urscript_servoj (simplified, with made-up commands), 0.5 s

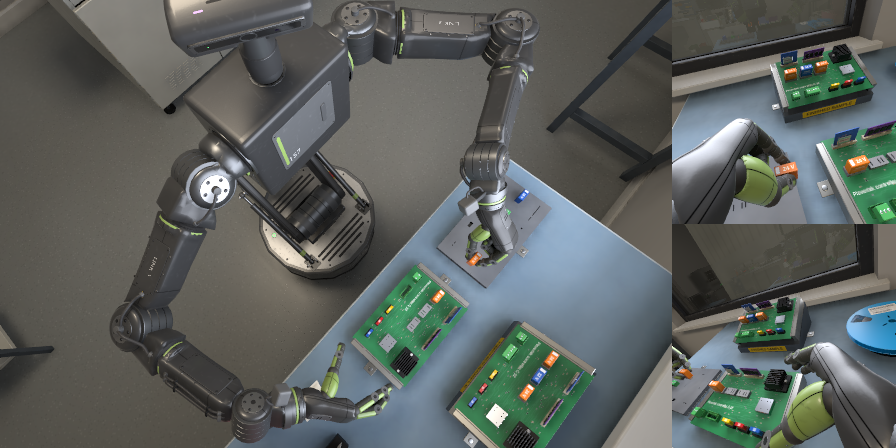R joints 27 69 -19 98 116 -49 21, 498 -282 104, -2 85 -53, 100 3 1, 96, tips 15 -12 123, 21 106 124, 4 106 125, -13 107 122, -28 104 102. L joints 89 40 -87 109 -122 60 -90, 532 45 89, 3 -47 -88, -100 -6 0, 0, tips 14 -37 124, 16 -58 125, 6 -45 63, -10 -42 56, -22 -42 51. Torso joints 336. Base. Camera 433 -226 842, -23 17 -96, 74 67 -6
right: servoj([0.4686, 1.1973, -0.3400, 1.7099, 2.0159, -0.8622, 0.3725])
right: rq_move(0)
right: set_thumb([0.015, -0.012, 0.123])
right: set_index([0.021, 0.106, 0.124])
right: set_middle([0.004, 0.106, 0.125])
right: set_ring([-0.013, 0.107, 0.122])
right: set_little([-0.028, 0.104, 0.102])
left: servoj([1.5516, 0.7038, -1.5114, 1.9020, -2.1297, 1.0385, -1.5778])
left: rq_move(255)
left: set_thumb([0.014, -0.037, 0.124])
left: set_index([0.016, -0.058, 0.125])
left: set_middle([0.006, -0.045, 0.063])
left: set_ring([-0.010, -0.042, 0.056])
left: set_little([-0.022, -0.042, 0.051])
set_torso([0.336])
set_base([0.000, 0.000, 0.0000])

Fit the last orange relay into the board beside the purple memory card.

right: servoj([0.4708, 1.1997, -0.3394, 1.7130, 2.0160, -0.8626, 0.3768])
left: servoj([1.6006, 0.3338, -1.5260, 1.7307, -2.1904, 1.1535, -1.3917])
left: set_thumb([0.022, -0.077, 0.101])
left: set_index([0.024, -0.020, 0.101])
left: set_ring([-0.010, -0.044, 0.056])
set_torso([0.335])
